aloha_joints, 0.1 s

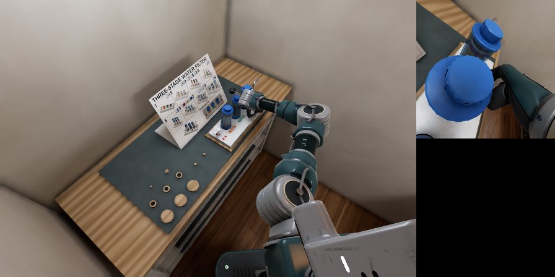R joints 105 129 -125 71 47 -65 99, -42 -777 69, 1 0 -100, -72 -70 -1, 26, tips 13 26 124, 24 68 125, 6 66 124, -10 40 61, -21 40 55. Torso joints 766. Base. Camera 240 -22 954, -4 -56 -82, -100 7 0
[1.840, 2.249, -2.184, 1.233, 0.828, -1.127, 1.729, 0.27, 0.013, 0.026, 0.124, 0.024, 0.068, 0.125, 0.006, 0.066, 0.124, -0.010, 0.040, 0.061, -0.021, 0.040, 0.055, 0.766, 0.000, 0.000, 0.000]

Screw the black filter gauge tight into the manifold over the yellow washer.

[1.983, 2.126, -2.246, 1.022, 0.919, -1.384, 1.972, 0.13, 0.014, 0.026, 0.124, 0.024, 0.069, 0.125, 0.005, 0.066, 0.124, -0.010, 0.040, 0.062, -0.021, 0.039, 0.056, 0.766, 0.000, 0.000, 0.000]
